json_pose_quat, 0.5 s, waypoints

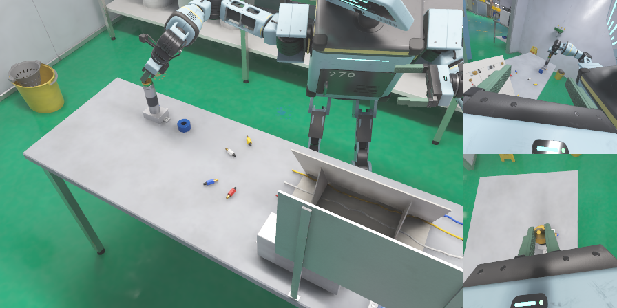R 233 -775 202, -8 -63 -77, -99 12 0, 19. L 430 70 382, -1 -100 -7, -99 0 14, 110. Camera 1354 -200 1073, -66 -16 -74, -17 98 -6
{"right": {"position": [0.233, -0.775, 0.202], "rotation": [0.254, 0.623, -0.704, 0.226], "gripper": 0.019}, "left": {"position": [0.430, 0.070, 0.382], "rotation": [0.517, 0.549, -0.483, 0.445], "gripper": 0.110}}

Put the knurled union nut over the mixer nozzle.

{"right": {"gripper": 0.042}, "left": {"position": [0.430, 0.070, 0.381]}}
